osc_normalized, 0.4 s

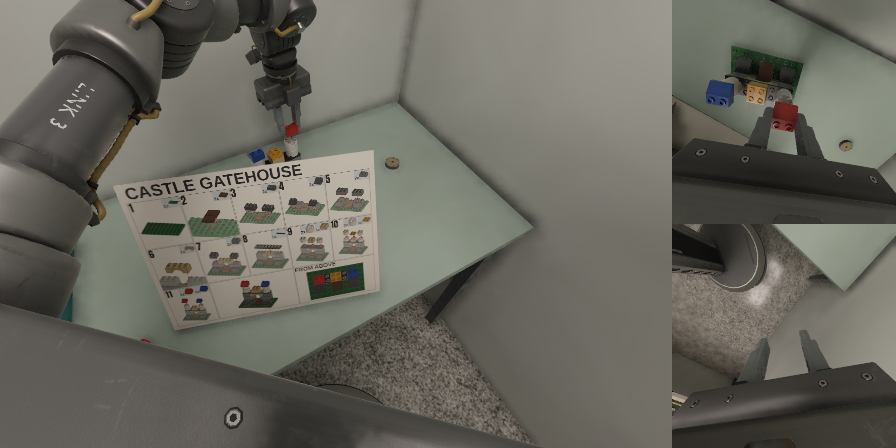R 379 -330 405, 0 0 -100, 100 2 0, 43. L 691 264 158, 0 0 -100, 76 -65 0, 30. Base. Camera 120 16 627, 56 13 -82, 23 -97 0

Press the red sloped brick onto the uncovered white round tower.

[0.000, 0.000, 0.000, 0.000, 0.000, 0.000, 0.22, -0.006, 0.005, -0.060, 0.000, 0.000, 0.000, 0.99, 0.000, 0.000, 0.000]
